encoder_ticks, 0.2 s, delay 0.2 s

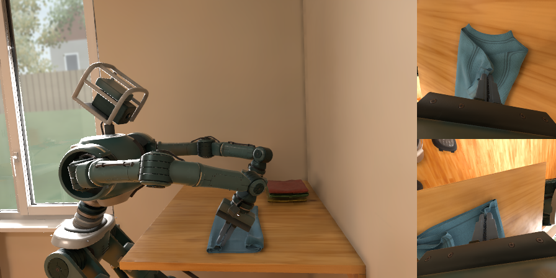R joints 98 29 -115 70 -57 97 -54, 465 -201 31, -50 0 -86, -86 0 50, 3. L joints 90 13 -93 50 106 -106 -51, 525 114 52, -40 0 -92, 92 1 -40, 2. Torso joints 265. Base. Camera 587 -1124 451, -15 98 -11, 99 15 -6
3168,2373,737,2845,1397,3156,1437,3,3068,2195,986,2619,3257,845,1470,2,265,0,0,2048

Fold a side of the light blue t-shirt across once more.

3154,2357,735,2813,1402,3172,1425,5,3051,2178,983,2583,3251,844,1449,0,265,0,0,2048
